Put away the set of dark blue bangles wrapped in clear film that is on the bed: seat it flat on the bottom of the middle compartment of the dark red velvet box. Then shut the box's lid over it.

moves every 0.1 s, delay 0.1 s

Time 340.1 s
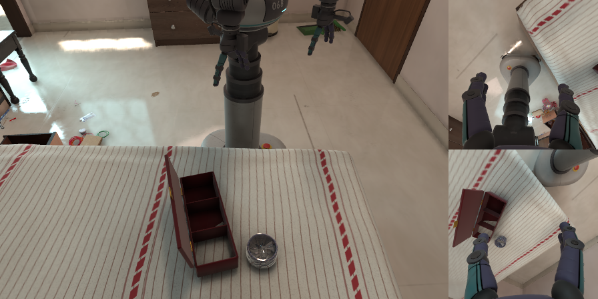C544 R502593408500600500567500574083t500450596i508549597m492549597e513518453 L564598453500600500433500426083t500550596i508451597m492451597e591543500

hold
R501501494499501499500
R503503485498502498500
R506507474497504497500
R509511463496505496500
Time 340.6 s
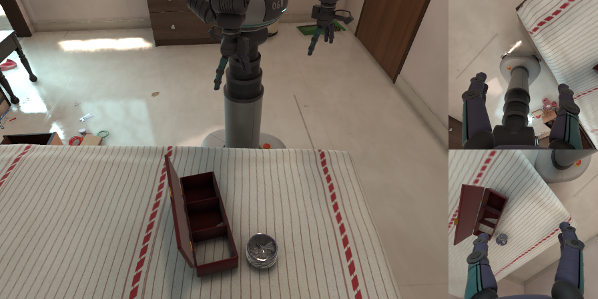C544 R503594404502600498569500572083t500450596i508549597m492549597e513519450 L564598453500600500433500426083t500550596i508451597m492451597e591543500

R510513456495506495500
R511515453494507494500e499517464
R511516452493507494500e500521466
R511515451493507494500
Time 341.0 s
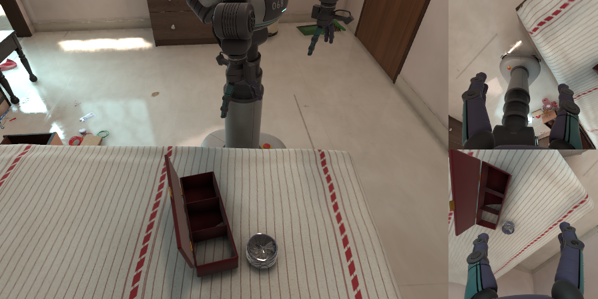C544 R508600384509599490576500565083t500450596i508549597m492549597e512524436 L564598453500600500433500426083t500550596i508451597m492451597e591543499

R511514451493507495500
R512514452493507495500
R512513451493507495500
R511511451492507495500
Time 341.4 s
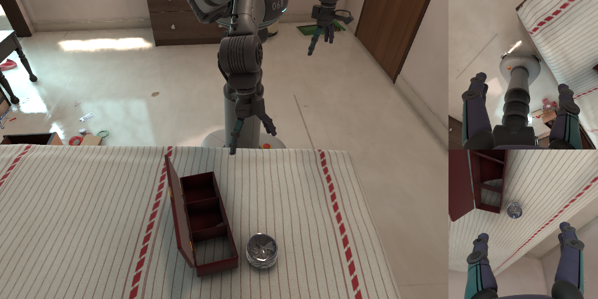C544 R513606363515597479582500557083t500450596i508549597m492549597e511536422 L564598453500600500433500426083t500550596i508451597m492451597e591543500

R511511453492507496500
R511510456493506496500
R509510465494504497500
R506509476495503498500
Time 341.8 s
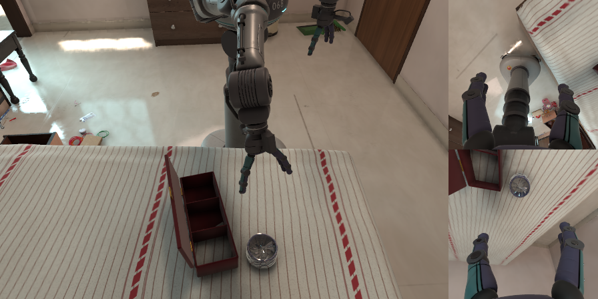C544 R518611343518593468587500549083t500450596i508549597m492549597e509553411 L564598453500600500433500426083t500550596i508451597m492451597e591543500

R504506487497502498500
R502502495
hold
hold
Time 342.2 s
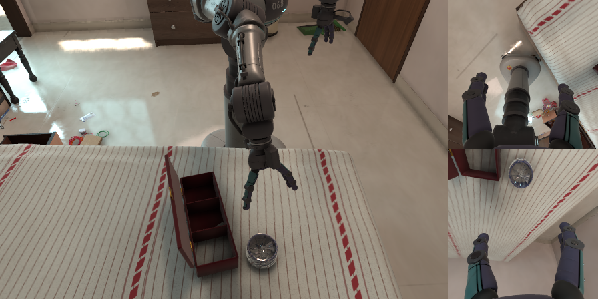C544 R519614338519591464588500547083t500450596i508549597m492549597e506563407 L564598453500600500433500426083t500550596i508451597m492451597e591543500

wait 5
R500502500e502504501 L500503500e500503500
R500508500e502510501 L500509500e500509500
R500515501e501516500 L500516501e500516500
R499521501e500521500 L500521501e500521500
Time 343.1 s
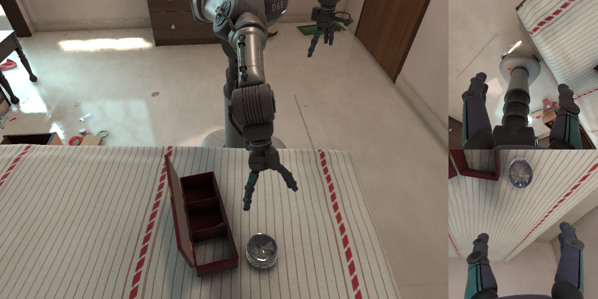C544 R520615338519591464588500547083t500450596i508549597m492549597e507565408 L564600453500600500433500426083t500550596i508451597m492451597e591545499

R500525500e500524500 L500525500e500524499
R500526500e500525499 L500526500e501524499
R500523500e500523500 L499523500e500522499
R500520500e500521500 L500520500e500521500
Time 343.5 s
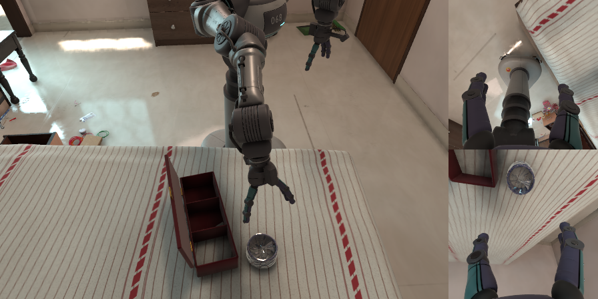C544 R519626338519591464588500547083t500450596i508549597m492549597e507575408 L564611453500600500433500426083t500550596i508451597m492451597e592555499

R500520500e500520500 L500519500e500520500
R499520500e500520500 L500520501e500520500
R499520500e500520500 L500521501e500520500
R500519501e500519500 L500519500e500519500
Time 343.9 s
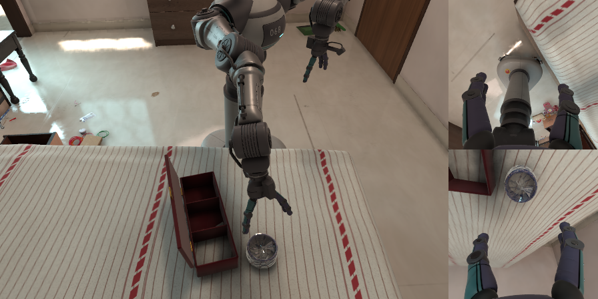C544 R519635338519591464588500547083t500450596i508549597m492549597e507584407 L564620453500600500433500426083t500550596i508451597m492451597e592564499

R500518500e500518500 L500518500e500519500
R500518500e500518500 L500517500e500519500
R500519500e500519500 L500518500e500519500
R500518500e500519500 L500518500e500519500
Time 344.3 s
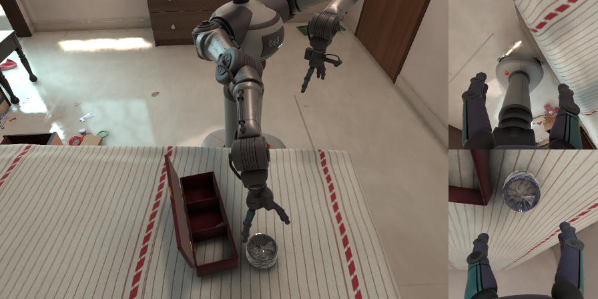C544 R519644338519591464588500547083t500450596i508549597m492549597e507592407 L564628453500600500433500426083t500550596i508451597m492451597e592573499

R500517500e500518500 L500518500e499518500
R500516500e500518500 L500517500e499518501
R500513500e500516501 L499514501e499518502
R500508501e500510501 L499508501e500512501
